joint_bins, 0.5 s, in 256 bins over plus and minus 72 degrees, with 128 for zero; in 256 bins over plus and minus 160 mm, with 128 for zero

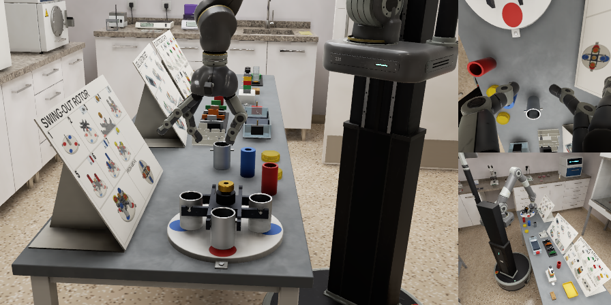R joints 20 36 0 116 -8 32 30, 510 -166 137, 0 0 -100, 53 -85 1, 58, tips 0 -42 176, 30 124 157, 0 39 178, -30 124 157. Torso joints 914. Base. Camera 1376 660 519, -70 -63 -34, -67 74 2

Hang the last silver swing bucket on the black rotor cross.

143 121 121 145 141 117 135 97 128 128 128 128 128 128 128 128 128 128 128 128 128 128 128 128
